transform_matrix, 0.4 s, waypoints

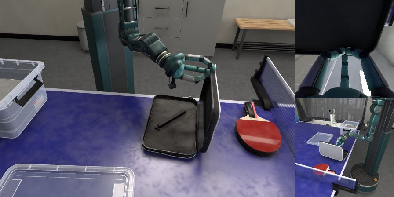R 546 17 217, 79 61 -8, -50 71 50, 2, tips 0 -7 153, 7 4 152, -11 6 154. Camera 894 -543 601, -60 49 -63, 63 78 0
matrix: -0.360 -0.504 0.785 0.546 0.350 0.707 0.615 0.017 -0.865 0.496 -0.078 0.217; gripper: 0.002; thumb: 0.000 -0.007 0.153; index: 0.007 0.004 0.152; middle: -0.011 0.006 0.154

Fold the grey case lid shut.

matrix: -0.156 -0.616 0.772 0.491 0.509 0.620 0.597 -0.026 -0.846 0.486 0.217 0.202; gripper: 0.000; thumb: 0.000 -0.001 0.150; index: 0.002 0.001 0.149; middle: -0.001 0.000 0.149
